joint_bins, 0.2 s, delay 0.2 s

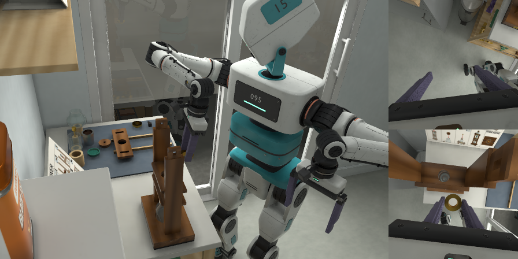R joints 113 23 -95 106 103 -93 -70, 415 -75 284, 12 -10 -99, -48 -88 3, 50. L joints 140 83 -124 124 -76 101 -139, 329 369 267, 0 0 -100, 0 -100 0, 128. Torso joints 386. Base. Camera 1129 646 1042, -60 -58 -54, -72 69 5

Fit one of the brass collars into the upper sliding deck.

122 128 126 110 121 130 109 81 128 128 128 128 128 128 128 255 128 128 128 128
